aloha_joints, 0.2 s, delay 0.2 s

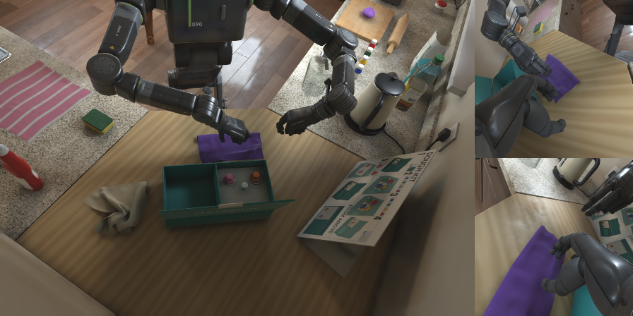R joints 77 25 -93 93 93 -47 -25, 425 38 59, 0 1 -100, 5 100 1, 50, tips 15 14 124, 24 79 125, 6 79 125, -10 41 66, -22 39 60. L joints 68 50 -64 82 111 -87 -75, 460 240 123, 0 0 -100, 25 97 0, 46, tips 15 -16 124, 24 -77 125, 6 -77 125, -10 -40 66, -21 -39 60. Torso joints 394. Base. Camera 1045 -199 988, -49 22 -85, 22 97 12
[1.190, 0.866, -1.116, 1.428, 1.929, -1.522, -1.317, 0.48, 0.015, -0.016, 0.124, 0.024, -0.077, 0.125, 0.006, -0.077, 0.125, -0.010, -0.040, 0.066, -0.021, -0.039, 0.060, 1.352, 0.439, -1.624, 1.627, 1.622, -0.816, -0.432, 0.52, 0.015, 0.014, 0.124, 0.024, 0.079, 0.125, 0.006, 0.079, 0.125, -0.010, 0.041, 0.066, -0.022, 0.039, 0.060, 0.394, 0.000, 0.000, 0.000]

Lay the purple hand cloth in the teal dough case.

[1.190, 0.864, -1.115, 1.430, 1.928, -1.521, -1.314, 0.47, 0.015, -0.017, 0.124, 0.024, -0.077, 0.125, 0.006, -0.077, 0.125, -0.009, -0.040, 0.065, -0.022, -0.040, 0.059, 1.323, 0.430, -1.635, 1.613, 1.600, -0.794, -0.439, 0.52, 0.015, 0.014, 0.124, 0.024, 0.078, 0.125, 0.006, 0.079, 0.125, -0.010, 0.040, 0.066, -0.021, 0.039, 0.060, 0.394, 0.000, 0.000, 0.000]
